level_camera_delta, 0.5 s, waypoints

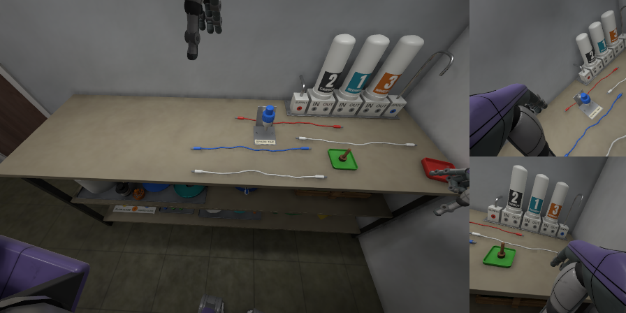R 548 438 222, -20 95 23, 39 -14 91, 72, tips 15 -12 123, 15 105 124, 6 44 75, -10 40 66. L -51 116 352, 0 100 0, -24 0 -97, 96, tips 15 12 123, 21 -106 124, 4 -106 125, -13 -107 122. Base. Head 14 52. Camera 588, 0 79 61, 100 0 0

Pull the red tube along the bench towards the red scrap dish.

R482525488495511526499t500500500i500500501m500500500r500500500 L500500500 E499499
